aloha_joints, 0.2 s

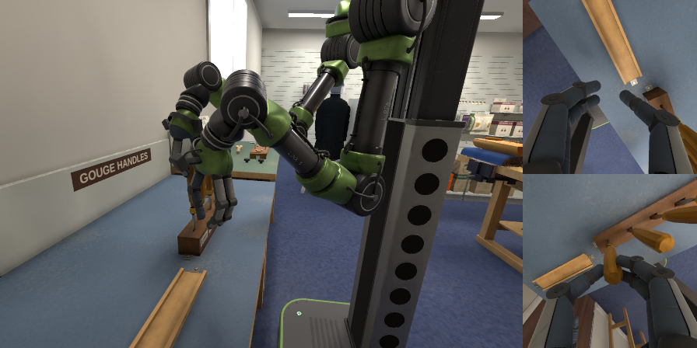R joints -42 34 89 16 -88 159, 510 204 1010, -3 -4 -100, -38 -92 5, 13, tips 0 -14 144, 12 16 146, -12 16 146. L joints 33 -2 132 36 -104 128, 411 369 968, 5 7 -100, 83 -56 0, 27, tips 0 23 146, 12 -21 147, -12 -21 147. Torso joints 634. Base. Camera 272 802 1185, 8 -96 -28, -99 -10 4
[0.581, -0.039, 2.310, 0.625, -1.823, 2.236, 0.21, 0.000, 0.023, 0.146, 0.012, -0.021, 0.147, -0.012, -0.021, 0.147, -0.734, 0.592, 1.546, 0.271, -1.544, 2.779, 0.10, 0.000, -0.014, 0.144, 0.012, 0.016, 0.146, -0.012, 0.016, 0.146, 0.634, 0.000, 0.000, 0.000]

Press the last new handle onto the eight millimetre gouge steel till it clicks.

[0.581, -0.040, 2.310, 0.625, -1.823, 2.236, 0.22, 0.000, 0.023, 0.146, 0.012, -0.022, 0.147, -0.012, -0.022, 0.147, -0.735, 0.583, 1.539, 0.271, -1.528, 2.775, 0.00, 0.000, 0.010, 0.132, 0.012, -0.008, 0.135, -0.012, -0.009, 0.134, 0.634, 0.000, 0.000, 0.000]
